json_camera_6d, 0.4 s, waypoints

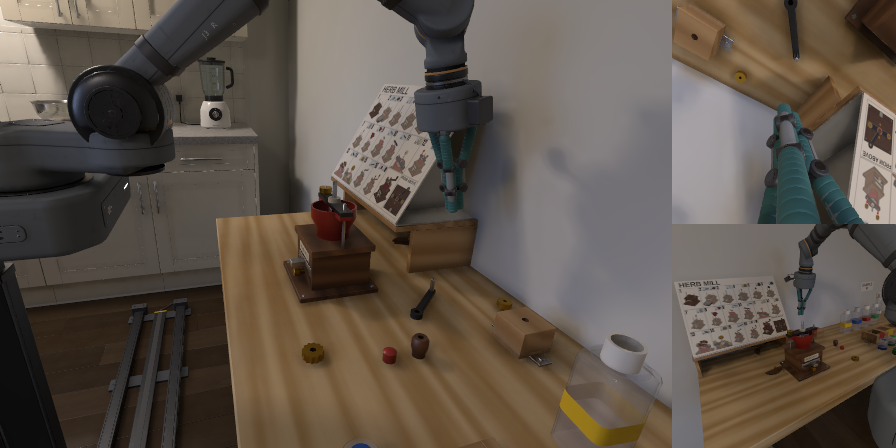R 207 -35 663, 18 89 41, -98 19 2, 2. Base. Camera 381, 4 -93 -36
{"arm": {"position": [0.207, -0.035, 0.663], "rotation": [0.058, 0.405, -0.912, -0.982, 0.189, 0.021], "gripper": 0.002}, "base": [0.000, 0.000, 0.000]}

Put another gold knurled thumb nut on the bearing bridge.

{"arm": {"position": [0.299, 0.059, 0.654], "rotation": [0.306, 0.356, -0.883, -0.906, 0.393, -0.155], "gripper": 0.000}, "base": [0.000, 0.000, 0.000]}
